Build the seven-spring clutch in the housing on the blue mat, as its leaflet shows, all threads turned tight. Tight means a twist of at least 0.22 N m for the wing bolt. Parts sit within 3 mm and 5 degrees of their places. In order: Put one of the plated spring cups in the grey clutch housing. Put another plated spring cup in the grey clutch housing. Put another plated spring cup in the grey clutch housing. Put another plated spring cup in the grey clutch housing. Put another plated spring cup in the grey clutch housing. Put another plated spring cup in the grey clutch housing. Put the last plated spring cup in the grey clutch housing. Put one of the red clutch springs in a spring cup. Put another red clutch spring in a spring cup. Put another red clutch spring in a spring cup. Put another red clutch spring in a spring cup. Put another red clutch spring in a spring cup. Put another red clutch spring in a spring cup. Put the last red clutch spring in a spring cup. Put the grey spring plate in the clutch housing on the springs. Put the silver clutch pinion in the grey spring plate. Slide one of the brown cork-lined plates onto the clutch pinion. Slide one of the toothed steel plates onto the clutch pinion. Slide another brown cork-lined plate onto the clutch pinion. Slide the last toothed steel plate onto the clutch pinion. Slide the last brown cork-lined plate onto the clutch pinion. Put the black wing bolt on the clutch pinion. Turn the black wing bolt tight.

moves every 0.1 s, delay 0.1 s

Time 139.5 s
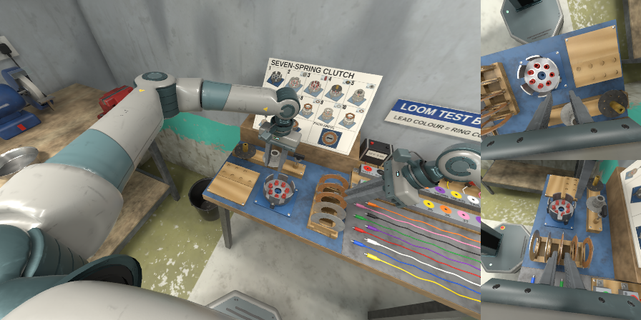C547 R584631329455587521543500590018e659561242 L529636368500600499413500549042e446560361

L463499552501475500500
L463499551501475500500
L464499552501475500500
L464499551500476500500
L465499550500476500500
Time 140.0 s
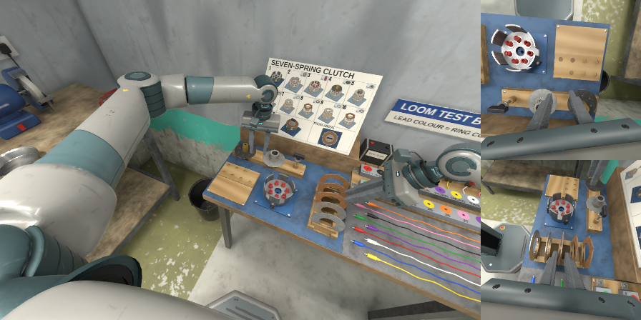C547 R584631329455587521543500590018e659561242 L516636387500600500402500518042e436560360

L466500546500478500500
L472501538501482500500
L479503528501487500500
L487507517501492500500
L493512508
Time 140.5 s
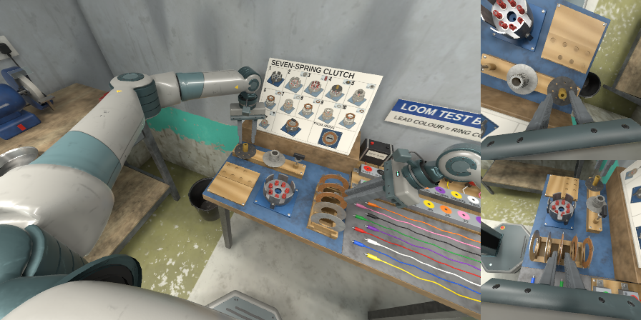C547 R584631329455587521543500590018e659561242 L506637403500600499400500493042e432560360

L497511503
hold
hold
hold
hold
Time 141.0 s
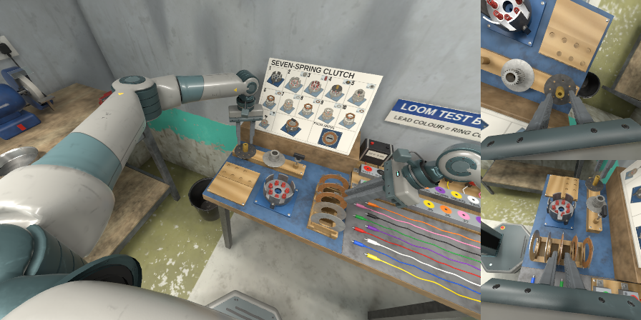C547 R584631329455587521543500590018e659561242 L505640405500600500400500491042e432562360

hold
hold
hold
L500499499
hold
